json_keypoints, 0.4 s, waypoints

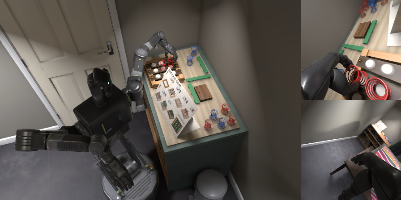R 398 -174 463, 0 0 -100, 100 0 0, 96, tips 15 -12 123, 21 106 124, 4 106 125, -13 107 122, -28 104 102. L -216 774 156, 1 0 -100, -92 -38 0, 40, tips 15 -20 124, 24 -75 125, 7 -74 125, -10 -43 56, -22 -42 51. Base. Camera 871 -322 1607, -49 37 -79, 68 73 -8
{"right": {"points": [397.6, -173.8, 583.4, 339.5, -173.7, 463.5, 455.5, -173.7, 463.4], "thumb": [14.9, -12.0, 123.1], "index": [21.1, 105.6, 124.2], "middle": [3.9, 106.3, 125.3], "ring": [-12.5, 106.7, 121.6], "little": [-28.2, 104.4, 102.2]}, "left": {"points": [-216.8, 774.6, 275.8, -243.7, 762.8, 155.7, -188.4, 785.8, 155.9], "thumb": [15.0, -19.7, 124.1], "index": [24.3, -74.9, 125.4], "middle": [6.6, -74.3, 125.2], "ring": [-10.0, -43.1, 56.0], "little": [-22.0, -42.3, 50.7]}, "base": [0.0, 0.0, 0.000]}

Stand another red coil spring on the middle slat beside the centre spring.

{"right": {"points": [397.4, -174.4, 583.4, 339.4, -174.4, 463.5, 455.4, -174.4, 463.4]}, "left": {"points": [-218.1, 775.1, 274.2, -238.9, 766.4, 154.2, -197.5, 784.0, 154.2], "thumb": [16.3, -33.7, 121.3], "index": [23.4, -67.9, 124.4], "middle": [6.3, -67.6, 124.0], "ring": [-10.1, -43.3, 56.0], "little": [-21.7, -42.3, 50.6]}, "base": [0.1, 0.0, 0.000]}
